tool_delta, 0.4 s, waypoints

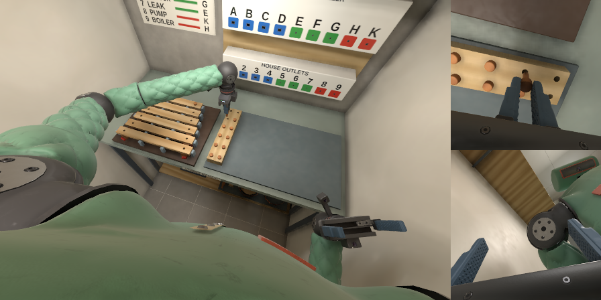R 301 411 56, -11 -98 -17, -99 12 -8, 110. L 8 668 648, 1 100 0, 32 0 95, 16. Base. Camera 1631, 0 85 52, 100 0 0

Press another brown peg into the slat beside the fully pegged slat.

R500501500500500500500 L599493471500500500485 B500500500
